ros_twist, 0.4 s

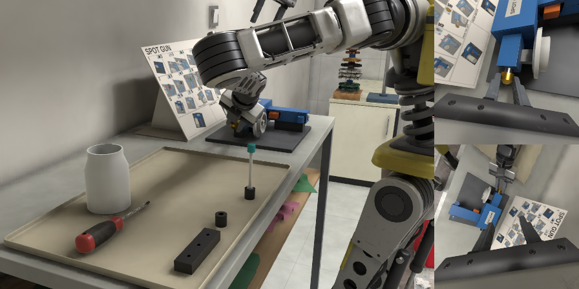R 441 19 334, 18 39 -90, 44 79 43, 54. L 435 143 63, 57 -41 -71, -82 -29 -50, 25. Base. Camera -329 1050 391, 64 -70 -31, -74 -68 1

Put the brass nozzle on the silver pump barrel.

right_twist: {linear: {x: 0.000, y: 0.000, z: 0.000}, angular: {x: 0.00, y: 0.00, z: 0.00}}
right_gripper: {position: 0.054}
left_twist: {linear: {x: 0.003, y: -0.009, z: 0.000}, angular: {x: 0.00, y: 0.05, z: -0.02}}
left_gripper: {position: 0.040}
cmd_vel: {linear: {x: 0.000, y: 0.000}, angular: {z: 0.000}}
